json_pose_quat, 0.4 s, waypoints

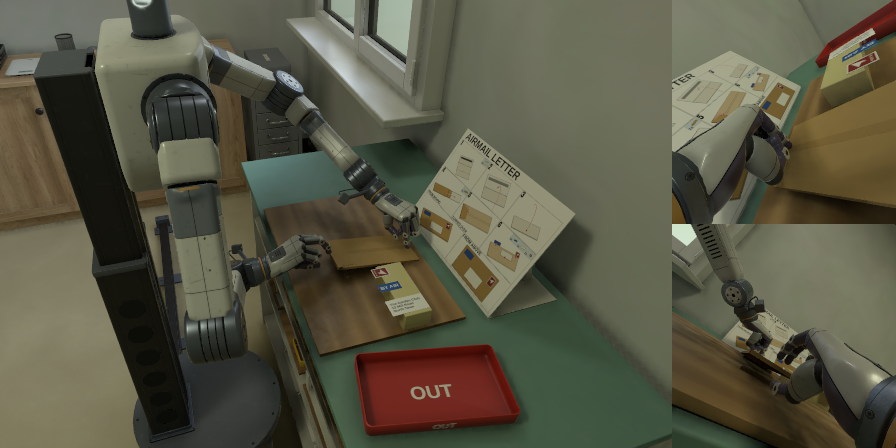R 338 -105 55, 87 3 -50, 50 2 87, 34, tips 15 22 124, 24 71 125, 6 71 125, -10 40 66, -22 39 60. L 579 -96 31, 21 -37 -91, -45 78 -42, 0, tips 21 -44 80, 17 -49 125, 7 -44 74, -10 -40 66, -23 -38 59. Base. Camera 58 -1005 854, 27 76 -60, 95 -32 2
{"right": {"position": [0.338, -0.105, 0.055], "rotation": [0.347, 0.602, 0.623, 0.360], "gripper": 0.034, "thumb": [0.015, 0.022, 0.124], "index": [0.024, 0.071, 0.125], "middle": [0.006, 0.071, 0.125], "ring": [-0.010, 0.040, 0.066], "little": [-0.022, 0.039, 0.060]}, "left": {"position": [0.579, -0.096, 0.031], "rotation": [0.056, -0.252, 0.943, -0.210], "gripper": 0.000, "thumb": [0.021, -0.044, 0.080], "index": [0.017, -0.049, 0.125], "middle": [0.007, -0.044, 0.074], "ring": [-0.010, -0.040, 0.066], "little": [-0.023, -0.038, 0.059]}, "base": [0.000, 0.000, 0.000]}

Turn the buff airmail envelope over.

{"right": {"position": [0.361, -0.104, 0.052], "gripper": 0.026, "thumb": [0.015, 0.029, 0.124], "index": [0.023, 0.067, 0.125], "middle": [0.006, 0.068, 0.125], "ring": [-0.010, 0.041, 0.066], "little": [-0.021, 0.039, 0.060]}, "left": {"position": [0.579, -0.096, 0.027], "rotation": [0.055, -0.252, 0.943, -0.208], "index": [0.017, -0.048, 0.125]}}
